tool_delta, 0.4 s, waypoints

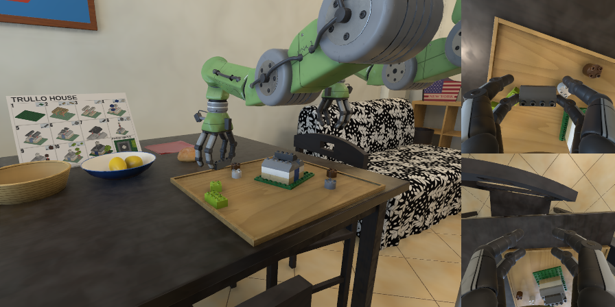R 387 151 999, 0 100 0, 54 0 -84, 45, tips 18 -31 147, 18 30 147, -18 30 147, -18 -30 146. L -44 227 774, -4 100 4, 64 0 77, 79, tips 18 47 147, 18 -48 147, -18 -38 147, -18 37 146. Base. Camera 303, 0 26 97, 100 1 0

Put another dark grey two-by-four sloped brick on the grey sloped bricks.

R500500500500500500499t500500500i500500500m500500500r500500500 L464532448503498450501t500500500i500500500m500514498r500487498 B500500500
